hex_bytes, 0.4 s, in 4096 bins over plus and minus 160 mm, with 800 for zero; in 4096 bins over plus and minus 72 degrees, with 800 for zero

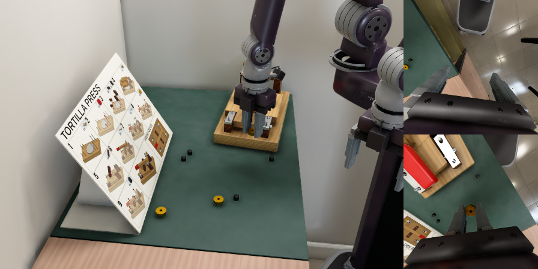R 130 622 948, 1 100 -1, 79 -1 -62, 24. L 343 546 676, 0 100 0, 73 0 -68, 94. Base. Camera 1602, 0 56 83, 100 1 0

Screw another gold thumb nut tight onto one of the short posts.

92D60472E80A7F746AFEA8007FB800800800800000800800800
